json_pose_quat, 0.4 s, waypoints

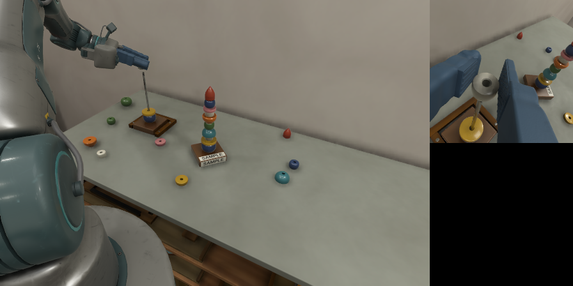R 655 334 1050, 52 -76 -39, -83 -56 0, 26. Base. Camera -17 -240 1352, 73 32 -60, 42 -90 4
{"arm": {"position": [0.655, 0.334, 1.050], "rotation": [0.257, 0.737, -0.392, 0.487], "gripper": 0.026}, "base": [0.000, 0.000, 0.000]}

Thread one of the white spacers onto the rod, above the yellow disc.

{"arm": {"position": [0.655, 0.334, 0.981], "rotation": [0.261, 0.738, -0.389, 0.486], "gripper": 0.000}}
